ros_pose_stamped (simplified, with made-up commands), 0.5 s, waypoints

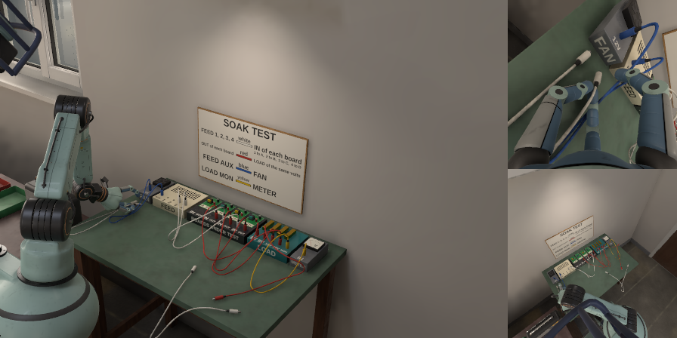R 485 239 27, 78 -12 -61, 16 -91 39, 25, tips 0 -7 146, 40 23 147, -6 5 146. Base. Camera -757 -1201 1131, 74 51 -45, 58 -81 3
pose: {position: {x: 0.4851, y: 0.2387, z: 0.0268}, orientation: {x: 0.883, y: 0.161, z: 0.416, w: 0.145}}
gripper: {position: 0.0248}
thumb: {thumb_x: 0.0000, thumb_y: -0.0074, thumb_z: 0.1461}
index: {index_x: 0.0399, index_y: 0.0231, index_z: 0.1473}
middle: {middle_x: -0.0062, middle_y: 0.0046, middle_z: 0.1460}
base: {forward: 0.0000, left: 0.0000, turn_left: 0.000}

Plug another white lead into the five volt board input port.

pose: {position: {x: 0.4850, y: 0.2385, z: 0.0270}, orientation: {x: 0.883, y: 0.161, z: 0.416, w: 0.145}}
gripper: {position: 0.0122}
thumb: {thumb_x: 0.0000, thumb_y: -0.0058, thumb_z: 0.1459}
index: {index_x: 0.0253, index_y: 0.0143, index_z: 0.1501}
middle: {middle_x: -0.0048, middle_y: 0.0029, middle_z: 0.1451}
